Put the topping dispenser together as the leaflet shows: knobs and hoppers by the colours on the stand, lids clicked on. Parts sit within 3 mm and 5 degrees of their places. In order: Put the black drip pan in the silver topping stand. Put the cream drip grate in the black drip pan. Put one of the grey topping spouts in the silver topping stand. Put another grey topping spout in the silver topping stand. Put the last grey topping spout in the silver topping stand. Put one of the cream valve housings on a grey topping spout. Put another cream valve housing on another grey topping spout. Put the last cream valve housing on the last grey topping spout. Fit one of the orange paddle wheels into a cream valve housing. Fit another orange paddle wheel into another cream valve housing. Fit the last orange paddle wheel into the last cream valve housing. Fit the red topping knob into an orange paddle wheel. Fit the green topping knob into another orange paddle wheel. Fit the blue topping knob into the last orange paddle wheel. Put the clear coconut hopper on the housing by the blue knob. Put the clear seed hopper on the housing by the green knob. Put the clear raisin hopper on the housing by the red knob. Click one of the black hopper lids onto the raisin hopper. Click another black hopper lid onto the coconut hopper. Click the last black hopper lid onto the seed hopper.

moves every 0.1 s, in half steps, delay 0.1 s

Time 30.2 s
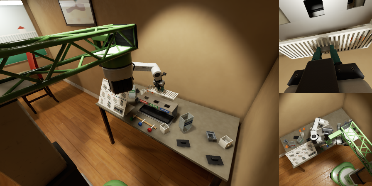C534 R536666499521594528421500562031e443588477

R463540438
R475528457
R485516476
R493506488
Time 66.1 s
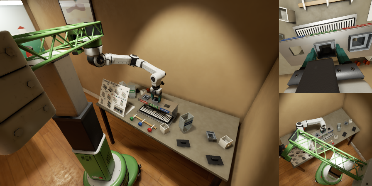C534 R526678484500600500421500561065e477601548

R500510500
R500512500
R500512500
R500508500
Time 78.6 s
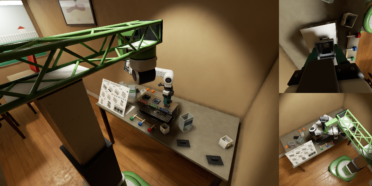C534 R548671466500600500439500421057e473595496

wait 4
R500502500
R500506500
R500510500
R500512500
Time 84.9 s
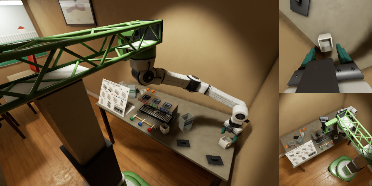C534 R643699391500600500459500591071e581610438

hold
hold
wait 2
R500526500e501506488
R498550501
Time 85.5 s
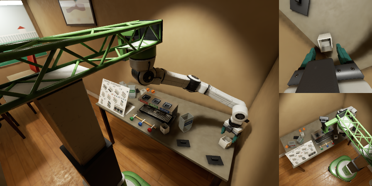C534 R643699392500600500459500591071e581610438

R498556501
R500542500500502500500
R500524500
R500506500500500500500
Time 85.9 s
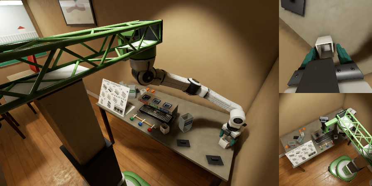C534 R643710392500600500460500591071e581615432

hold
hold
R500500500
hold
hold
hold
R500500500500500500469
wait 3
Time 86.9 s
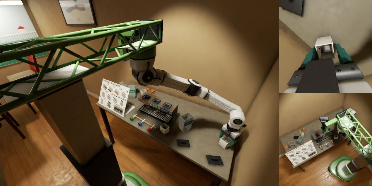C534 R643710392500600500459500591071e580615432

hold
hold
hold
hold
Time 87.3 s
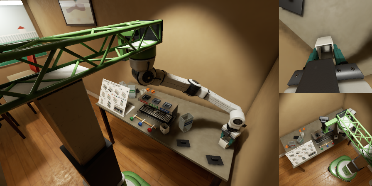C534 R643710392500600500459500591051e580615432

R500486500
R500466500
R500454500
R500458500
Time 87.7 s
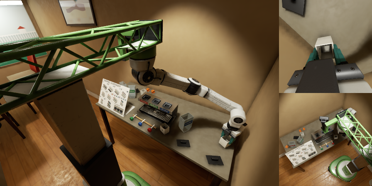C534 R643706392500600500459500591050e581614434

R498472500
R500486498
R500496500
hold
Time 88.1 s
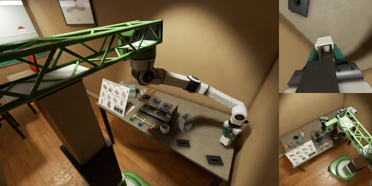C534 R643701392500600500459500591050e581611437

hold
B501502503
B505507513
B511514528
B516521542
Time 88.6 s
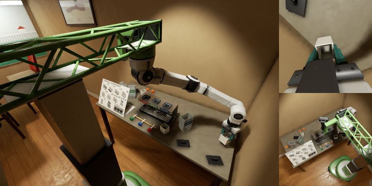C534 R641701399500600500457500590050e576611446

B520527552
B523532561
B525536568
B526537572
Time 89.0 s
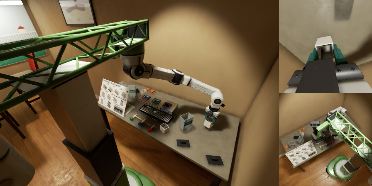C534 R627701439500600500444500583050e558611473

B526537572
B525536568
B523532561
B520527552
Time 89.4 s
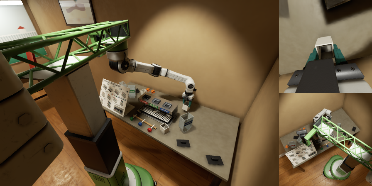C534 R592701499500600500426500567050e513611519

B516521541
B510514528
B505506513
hold
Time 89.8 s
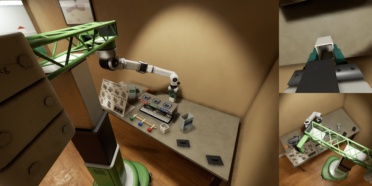C534 R572701522500600500419500559050e496611531

hold
hold
hold
hold
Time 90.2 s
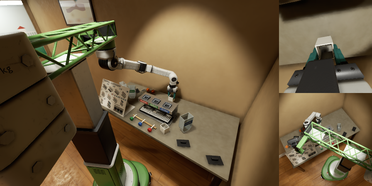C534 R571701523500600500419500559050e495611531

R500472500500496500500
R500440500500488500500
R499408499500470500500
R498394493500454500500e490448534
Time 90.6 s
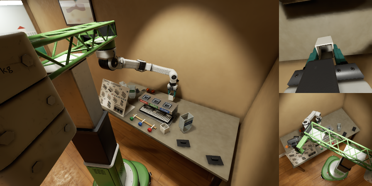C534 R571691523500600500413500550050e493606536

R492390479500444500500e490448531
R485400461499438501500e491456524
R473422436499436501500e492470517
R465444415499438501500e493484510
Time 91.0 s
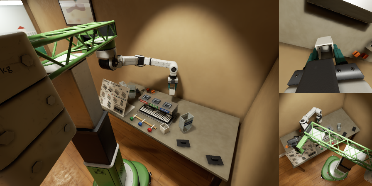C534 R568670515500600500400500509050e491597541

R461462399500442500500e499498501
R459474392500444500500e507506493
R457480388499444501500e517510485
R456478389499444501500e521510481
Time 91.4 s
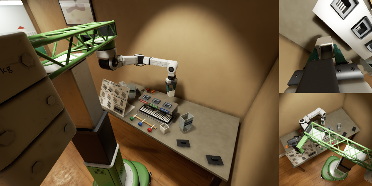C534 R559664493501600500405501468050e492597540

R457478391499444501500e526512475
R458482394499446501500
R464494408499450501500
R471506429500454500500
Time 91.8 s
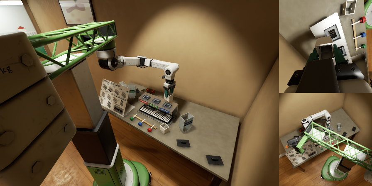C534 R551660473500600500422500438050e496600536

R483520459500464500500
R492526482500476500500
R498518496
hold
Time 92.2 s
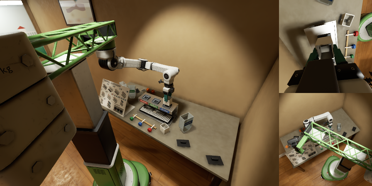C534 R548665465500600500438500421050e499606531

hold
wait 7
R499498501500498500500
hold
hold
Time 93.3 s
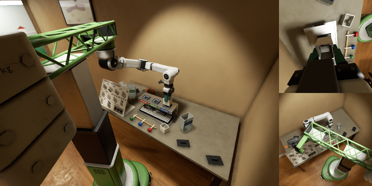C534 R548664466500600500439500421050e498606531

hold
R500502500
R500506500
R500510500497500500500
R500512500
R500510500
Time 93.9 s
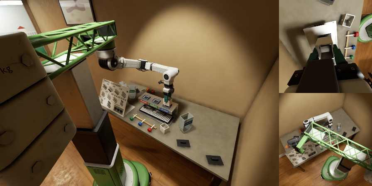C534 R548666466500600499439499421050e497607532

R499510499
R499508499e503496500
Re503494500
R501500499
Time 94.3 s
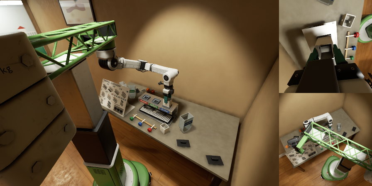C534 R548668466500600499439499421050e498607532

R500500500
R500502503
hold
R503500500
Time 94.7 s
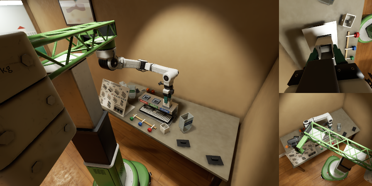C534 R548668466500600499439499421050e497607532

R500500497
R497500497
hold
R500502500
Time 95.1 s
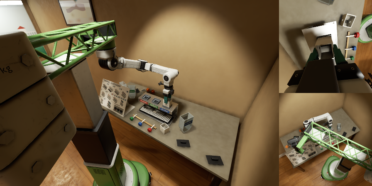C534 R548669466500600499439499421050e497607531

R500506500
R500510500
R500510500
R500506500
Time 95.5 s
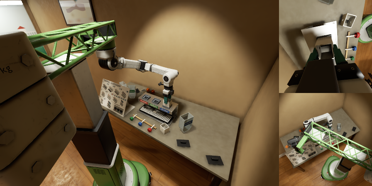C534 R548670466500600499439499421050e497608531

hold
hold
R500502500500500500521
hold
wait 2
